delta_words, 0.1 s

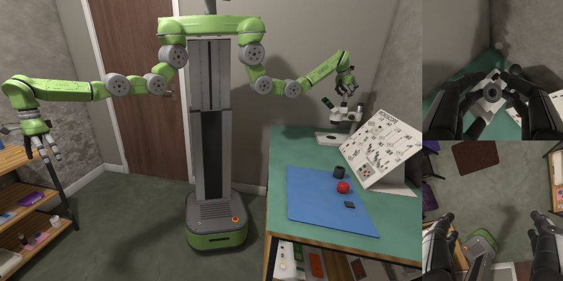R -647 352 651, 4 99 -14, -87 10 49, 126, tips 18 -74 147, 18 74 147, -18 74 147, -18 -74 147. L 836 264 1225, 53 81 27, 48 -2 -88, 22, tips 19 19 146, 18 -19 147, -18 -22 147, -18 22 147. Base. Camera 1348, -1 42 91, 100 3 0

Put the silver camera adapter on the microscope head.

R right 0 tipaway 0r500500500 L down 4 tipaway 0 open 1t500500500i500500500m500529488r500471488 B500500500
